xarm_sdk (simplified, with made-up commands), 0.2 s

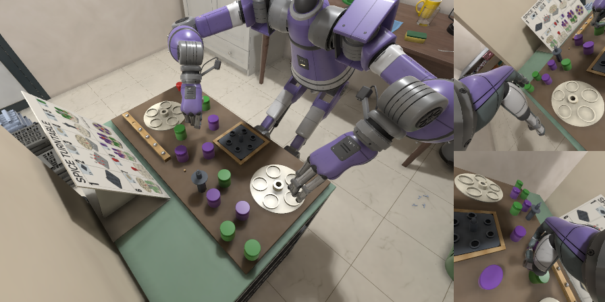R 548 -49 99, 0 0 -100, 71 70 0, 2, tips 18 34 106, 18 58 108, 7 44 65, -10 42 57. L 525 363 202, 0 0 -100, -93 38 0, 96, tips 15 12 123, 21 -106 124, 4 -106 125, -13 -107 122. Base. Camera 845 431 652, -41 -47 -79, -73 68 -3
right.set_servo_cartesian([548.2, -48.5, 98.6, -179.8, 0.1, 134.5])
right.set_gripper_position(18)
right.move_thumb(17.6, 33.9, 106.1)
right.move_index(18.4, 57.7, 107.8)
right.move_middle(6.5, 44.2, 64.6)
right.move_ring(-9.9, 42.4, 57.2)
left.set_servo_cartesian([525.1, 362.5, 202.2, -179.7, -0.1, -112.1])
left.set_gripper_position(850)
left.move_thumb(15.1, 12.0, 123.1)
left.move_index(21.1, -105.7, 124.2)
left.move_middle(4.0, -106.2, 125.3)
left.move_ring(-12.5, -106.9, 121.6)
base.move(0.0, 0.0, 0.0)

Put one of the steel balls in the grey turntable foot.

right.set_servo_cartesian([526.5, -12.2, 98.1, -179.5, -0.1, 134.5])
right.set_gripper_position(0)
right.move_thumb(17.8, 36.0, 104.7)
right.move_index(19.2, 53.5, 105.7)
right.move_middle(6.5, 44.3, 64.6)
right.move_ring(-9.9, 42.0, 57.4)
left.set_servo_cartesian([525.0, 362.6, 201.9, -179.7, -0.1, -112.1])
base.move(-0.2, 0.2, 0.0)
